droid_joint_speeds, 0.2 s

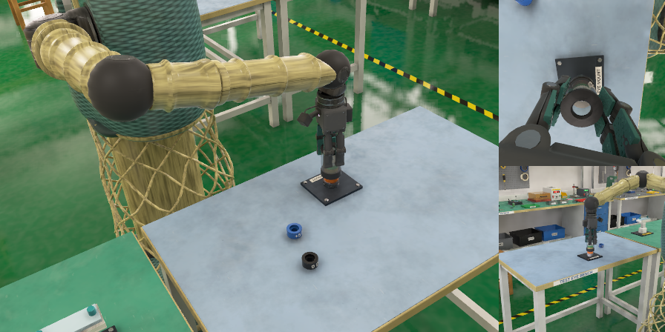R joints 99 -1 76 101 97 75 -152, 545 282 106, -1 0 -100, -95 32 1, 48. Torso joints 639. Base. Camera 1416 -326 852, -74 33 -59, 46 88 -9

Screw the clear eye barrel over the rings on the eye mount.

[-0.05, -0.01, -0.05, -0.01, -0.06, -0.05, 0.01, 0.63, 0.000, 0.000, 0.000, 0.00]
